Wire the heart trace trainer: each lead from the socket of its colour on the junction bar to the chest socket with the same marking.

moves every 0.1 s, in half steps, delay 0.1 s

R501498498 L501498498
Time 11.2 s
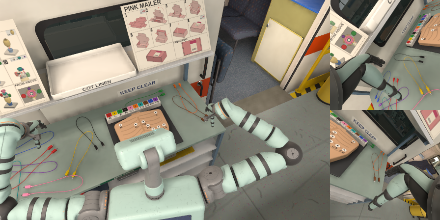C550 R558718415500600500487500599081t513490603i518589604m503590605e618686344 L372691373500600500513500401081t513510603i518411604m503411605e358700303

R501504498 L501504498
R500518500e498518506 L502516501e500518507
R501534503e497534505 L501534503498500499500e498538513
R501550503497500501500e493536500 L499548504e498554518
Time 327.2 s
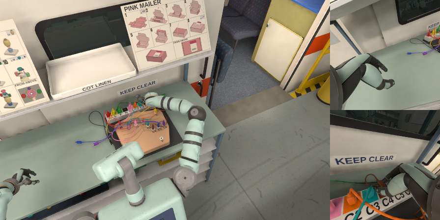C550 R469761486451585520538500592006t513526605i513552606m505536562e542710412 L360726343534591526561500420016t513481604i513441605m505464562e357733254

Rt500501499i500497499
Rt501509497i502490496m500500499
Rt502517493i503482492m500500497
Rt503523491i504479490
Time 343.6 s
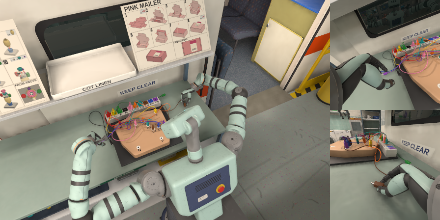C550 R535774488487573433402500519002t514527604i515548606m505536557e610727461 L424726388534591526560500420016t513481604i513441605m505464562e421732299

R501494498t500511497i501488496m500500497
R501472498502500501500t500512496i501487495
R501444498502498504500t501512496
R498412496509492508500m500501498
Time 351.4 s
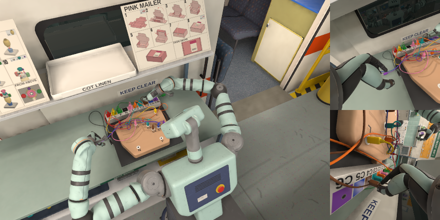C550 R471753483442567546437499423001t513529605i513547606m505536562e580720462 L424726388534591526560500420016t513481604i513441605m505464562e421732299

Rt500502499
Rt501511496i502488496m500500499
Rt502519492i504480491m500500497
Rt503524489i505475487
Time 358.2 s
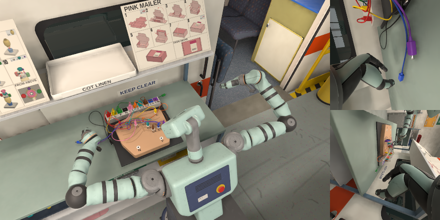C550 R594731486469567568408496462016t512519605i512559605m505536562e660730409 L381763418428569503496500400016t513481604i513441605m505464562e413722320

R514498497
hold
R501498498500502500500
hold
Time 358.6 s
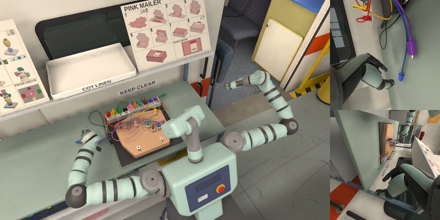C550 R598731485472567569407498464016t512519605i512559605m505536562e660731406 L381764418428569503496500400016t513481604i513441605m505464562e413722320

hold
hold
L487528498
L475554498
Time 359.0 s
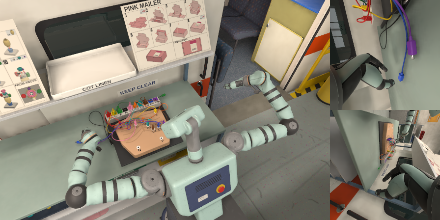C550 R598732485473567569406498465016t512519605i512559605m505536562e660731406 L381764418428569503496500400016t513481604i513441605m505464562e413722320

L478550497
R499496497 L488528497
L495512497
hold
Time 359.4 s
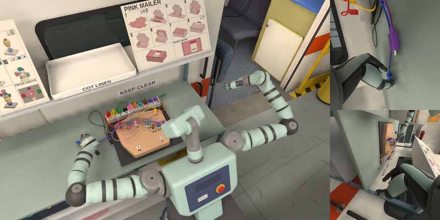C550 R598731485473567569406498465016t512519605i512559605m505536562e660731406 L376774418428569503496500400016t513481604i513441605m505464562e412723322

hold
Lt501495499i501505499
Lt501490498i501510498m500500497
Lt501491498i501509498
Lt501493499i501507499
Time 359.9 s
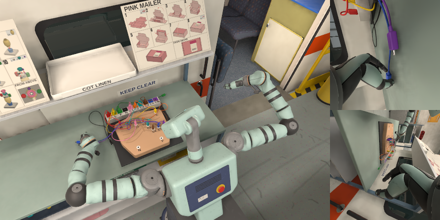C550 R598731485473567569406498465016t512519605i512559605m505536562e660731406 L376774418428569503496500400011t513478603i513444604m505464562e412723322

L501496498t501495499i501505499m500500497
hold
Lt500495499i500505499m500500497
Lm500500497
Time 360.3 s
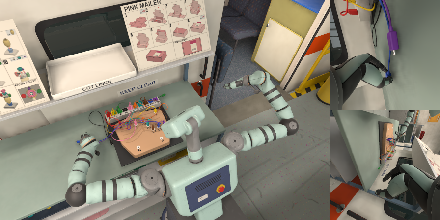C550 R598731485473567569406498465016t512519605i512559605m505536562e660731406 L376774418428569503496500400003t513472603i514450604m505463558e412723322

Lt500495499i500505499
Lt500494499i501506499m500500498
Lm500499498
hold
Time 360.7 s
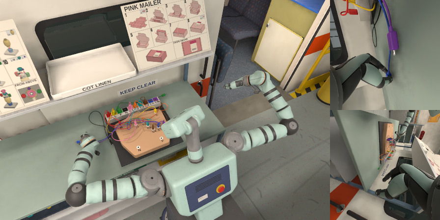C550 R598731485473567569406498465016t512519605i512559605m505536562e660731406 L376774418428569503496500400003t513472603i513450604m506463555e412723322

Lt501493499i501507498
Lt501492498i501508497
hold
hold
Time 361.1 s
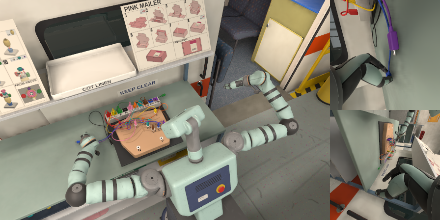C550 R598731485473567569406498465016t512519605i512559605m505536562e660731406 L376774418428569503496500400003t513472604i513450605m506462553e412723322

L501472498502500497500t501490497i502510497
L502442501502500494500
L505410503503500485500t501489497
L512388508506500473500i501511496
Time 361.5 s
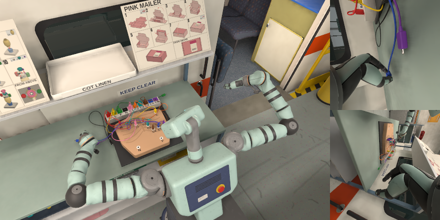C550 R598731485473567569406498465016t512519605i512559605m505536562e660731406 L376768418430571503496501400002t513472604i514451605m506462553e412723321

L522390517511498462500t501488496i501512495
L534404525515496452500t501489496i501511496m500500499
L543428533517494449500t501486495i502513495
L550448541519492450500t502484494i503516494
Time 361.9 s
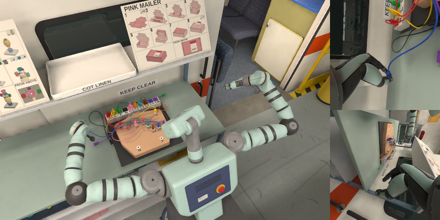C550 R598731485473567569406498465016t512519605i512559605m505536562e660731406 L382746422451587509499509400002t513471604i513451605m506462553e413720323

L558468546521488451500t502481493i503518492
L565480554520486453500t503479491i504521490
L574488562520484453500t503476489i502523488e500484543
L580494568518484452500t506477489i498523487
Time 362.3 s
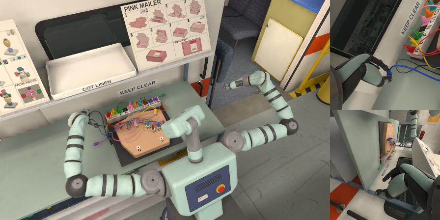C550 R598731485473567569406498465016t512519605i512559605m505536562e660731406 L395739433485597520513522403000t510470603i520452605m506462552e412718330

L583496570517486453500t509477489i502524487
L586498573514488454500
L588500574512492457500
L589500575509496458500t510476489i504523488e509488569
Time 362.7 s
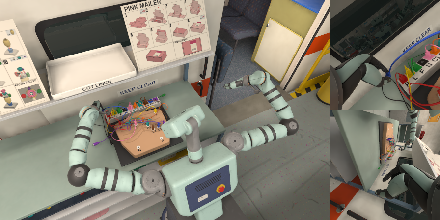C550 R598731485473567569406498465016t512519605i512559605m505536562e660731406 L414738450516594531532525409000t509470603i514452605m506462552e412715341

L589500575507502461500e513490577
L591500573505506465500e516498581
L593502570501512467500e518508584
L596502569498516470500e523514588
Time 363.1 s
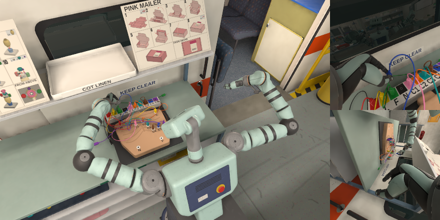C550 R598732485473567569406498465016t512519605i512559605m505536562e660731406 L435739467543583535538518409001t516471604i514452604m506463552e415713357

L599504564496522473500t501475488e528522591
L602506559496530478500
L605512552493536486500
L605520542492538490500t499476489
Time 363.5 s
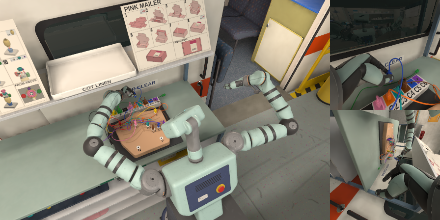C550 R598732485473567569406498465016t512519605i512559605m505536562e660731406 L457740481564574522525508403001t518471604i513452604m506463552e421717376

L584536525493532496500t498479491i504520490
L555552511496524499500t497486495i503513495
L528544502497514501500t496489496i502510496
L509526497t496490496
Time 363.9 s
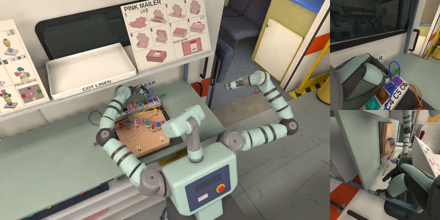C550 R599732485473567569406498465016t512519605i512559605m505536562e660731406 L476748488570572501501501400001t517471604i514451605m506463552e429726391

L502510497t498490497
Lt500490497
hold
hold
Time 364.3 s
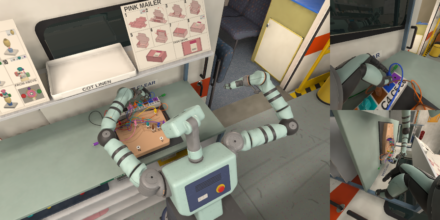C550 R598732485473567569406498465016t512519605i512559605m505536562e660731406 L477752488570572500499501400002t513472604i514451605m506463552e429728392

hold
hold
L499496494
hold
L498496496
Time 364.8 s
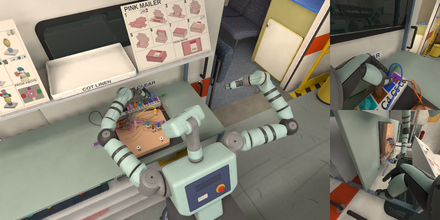C550 R598732485473567569406498465016t512519605i512559605m505536562e660731406 L477752488570572500499501400002t513472604i514451605m506463552e429728392

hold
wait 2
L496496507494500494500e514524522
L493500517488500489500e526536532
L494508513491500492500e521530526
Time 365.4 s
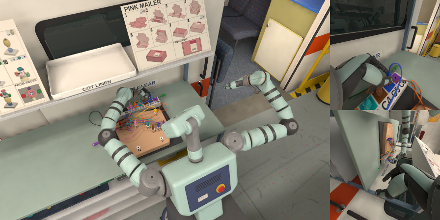C550 R599731485473567569406498465016t512519605i512559605m505536562e660731406 L477752488571571498499499400002t513472604i514451605m506463552e430730394

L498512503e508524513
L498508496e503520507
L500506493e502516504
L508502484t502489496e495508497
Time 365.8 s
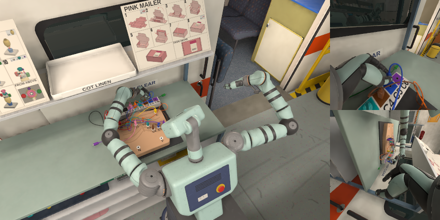C550 R598732485473567569406498465016t512519605i512559605m505536562e661731406 L476754490573568496499495400002t513472604i514451605m506463552e432735396

L514500476
L515498471
L516496470
L516496470
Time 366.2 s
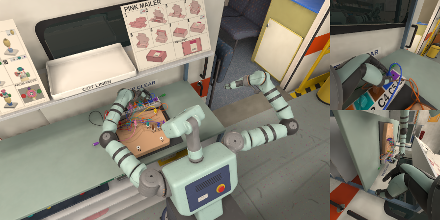C550 R598732485473567569406498465016t512519605i512559605m505536562e661731406 L479755486573568496499495400002t513471604i514451605m506463552e428734392

L515496471
L510496482
L503494492
L499488497
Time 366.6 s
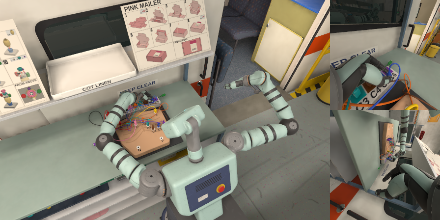C550 R599732485473567569406498465016t512519605i512559605m505536562e661731406 L482755482573568496499495400002t513471604i514451605m506463552e426734390

L498480499
L493478503
L489480509
L484486516
